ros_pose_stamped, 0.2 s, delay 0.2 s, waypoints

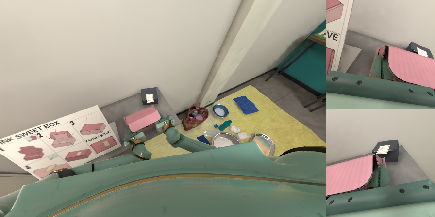R 432 -25 921, 92 31 -23, 32 -95 -2, 2. L 367 154 919, 90 34 -25, 37 -93 6, 2. Base. Head -10 58. Camera 81 7 1531, 53 -10 -84, -17 -98 1
right_pose: {position: {x: 0.4319, y: -0.0253, z: 0.9208}, orientation: {x: -0.775, y: -0.119, z: -0.612, w: 0.108}}
right_gripper: {position: 0.0021}
left_pose: {position: {x: 0.3673, y: 0.1538, z: 0.9190}, orientation: {x: -0.774, y: -0.166, z: -0.604, w: 0.092}}
left_gripper: {position: 0.0021}
base: {forward: 0.0000, left: 0.0000, turn_left: 0.000}
head: {pan: -0.174, tilt: 1.011}

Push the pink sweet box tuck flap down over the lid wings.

right_pose: {position: {x: 0.4304, y: -0.0225, z: 0.9193}, orientation: {x: -0.777, y: -0.125, z: -0.607, w: 0.110}}
right_gripper: {position: 0.0321}
left_pose: {position: {x: 0.3682, y: 0.1520, z: 0.9190}, orientation: {x: -0.772, y: -0.163, z: -0.607, w: 0.093}}
left_gripper: {position: 0.0000}
base: {forward: 0.0001, left: -0.0004, turn_left: 0.000}
head: {pan: -0.173, tilt: 1.011}
